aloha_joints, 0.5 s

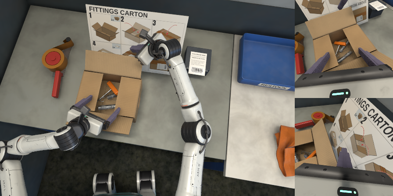R joints 86 18 -52 45 -100 74 -29, 736 -113 151, 44 51 -74, 76 -66 0, 0. L joints 71 28 -58 122 -129 93 51, 499 25 119, 60 -31 -74, -46 -89 0, 122. Torso joints 210. Base. Camera 268 -148 995, 27 -1 -96, -6 -100 0
[1.243, 0.484, -1.019, 2.130, -2.256, 1.631, 0.891, 0.95, 1.493, 0.316, -0.914, 0.784, -1.749, 1.292, -0.499, 0.00, 0.210, 0.000, 0.000, 0.000]

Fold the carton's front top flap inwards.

[1.240, 0.487, -1.019, 2.126, -2.250, 1.626, 0.885, 0.95, 1.452, 0.457, -0.916, 1.174, -1.756, 1.356, -0.240, 0.00, 0.209, 0.000, 0.000, 0.000]
